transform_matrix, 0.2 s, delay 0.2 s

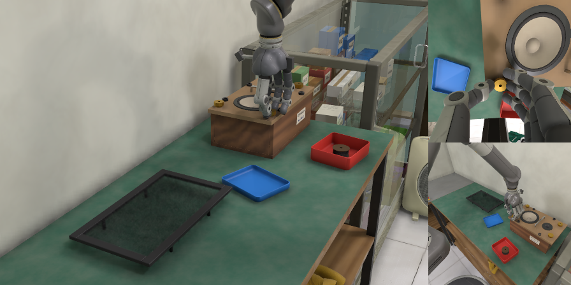R 574 -194 149, -2 -6 -100, -30 -95 7, 23, tips 0 -22 176, 30 15 176, 0 24 179, -30 17 177. Base. Camera 378 1218 683, 22 -88 -41, -97 -24 -1
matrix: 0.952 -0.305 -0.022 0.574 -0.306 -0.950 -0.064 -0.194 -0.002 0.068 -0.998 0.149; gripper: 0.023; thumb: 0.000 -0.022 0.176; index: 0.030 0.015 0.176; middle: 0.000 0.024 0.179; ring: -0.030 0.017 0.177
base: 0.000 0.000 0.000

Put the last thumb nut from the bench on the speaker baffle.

matrix: 0.401 -0.914 -0.066 0.577 -0.916 -0.400 -0.032 -0.196 0.003 0.073 -0.997 0.148; gripper: 0.008; thumb: 0.000 -0.016 0.174; index: 0.030 0.014 0.176; middle: 0.000 0.011 0.175
base: 0.000 0.000 0.001
